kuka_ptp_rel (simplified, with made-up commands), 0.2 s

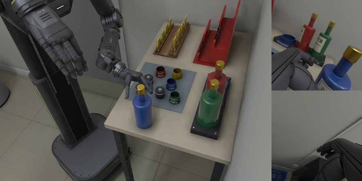R joints 134 41 -115 98 92 -69 55, 563 -175 490, 0 0 -100, 100 0 0, 81, tips 13 -10 103, 18 89 104, 3 90 105, -11 90 102, -24 88 86. L joints 2 21 -46 109 -48 -60 146, 492 78 122, 76 -50 -42, -55 -84 0, 81, tips 12 9 104, 17 -84 106, 3 -87 105, -11 -88 102, -23 -84 88. Torso joints 923. Base. Camera 984 -358 823, -53 45 -72, 71 69 -9

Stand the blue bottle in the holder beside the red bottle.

R: PTP_REL {A1 0.05, A2 0.04, A3 -0.01, A4 0.18, A5 -0.06, A6 -0.01, A7 0.14}
L: PTP_REL {A1 2.99, A2 -2.77, A3 -0.81, A4 -5.95, A5 -0.70, A6 1.40, A7 1.69}
